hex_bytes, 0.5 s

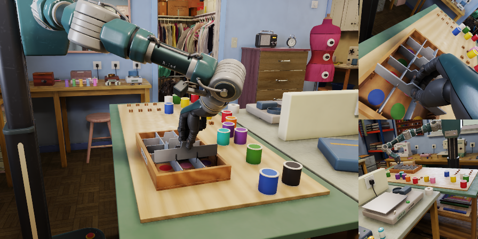R 26 271 678, -12 99 3, -41 -7 91, 0, tips 15 40 124, 24 55 125, 5 52 125, -10 43 56, -22 42 51. Base. Camera 369, 0 29 96, 100 -1 0

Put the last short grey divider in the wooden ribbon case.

7F47F1882800800800FFF800800800800800800800800800800800800800800800800800800
